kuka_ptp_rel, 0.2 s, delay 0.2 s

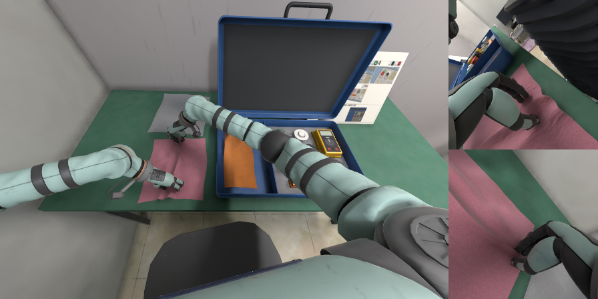R joints 67 11 -48 56 89 -69 -17, 557 84 793, 0 0 -100, 20 98 0, 10, tips 13 28 104, 18 47 105, 3 54 105. L joints 58 63 -72 119 106 -54 -30, 349 121 793, 0 0 -100, 21 98 0, 34, tips 13 -16 104, 17 -62 105, 3 -62 105. Torso joints 216. Base. Head -12 49. Camera 150 -14 1324, 52 -13 -85, -20 -98 3

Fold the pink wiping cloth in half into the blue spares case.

R: PTP_REL {A1 0.03, A2 -0.02, A3 0.01, A4 -0.06, A5 0.02, A6 -0.01, A7 -0.02}
R: GRIP(11.4)
L: PTP_REL {A1 -0.13, A2 -0.11, A3 -0.03, A4 -0.21, A5 -0.05, A6 0.06, A7 -0.20}
L: GRIP(32.0)
L: SET_thumb({thumb_x -0.1, thumb_y -1.7, thumb_z 0.0})
L: SET_index({index_x 1.0, index_y 1.5, index_z -0.2})
